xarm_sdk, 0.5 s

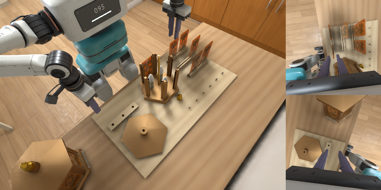R 372 -260 214, 0 0 -100, -98 -18 0, 44. L 308 293 212, 0 -1 -100, 100 5 0, 26. Base. Camera 763 -265 781, -43 29 -85, 66 75 -8
right.set_servo_cartesian([372.2, -260.0, 213.5, 180.0, 0.0, -79.5])
right.set_gripper_position(290)
left.set_servo_cartesian([308.1, 293.1, 211.7, -179.9, 0.5, 93.1])
left.set_gripper_position(173)
base.move(0.0, 0.0, 0.0)

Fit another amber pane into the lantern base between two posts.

right.set_servo_cartesian([372.3, -260.2, 213.4, 180.0, -0.1, -79.5])
left.set_servo_cartesian([307.3, 305.9, 194.8, -179.9, 0.0, 93.1])
base.move(-0.2, 0.1, 0.0)
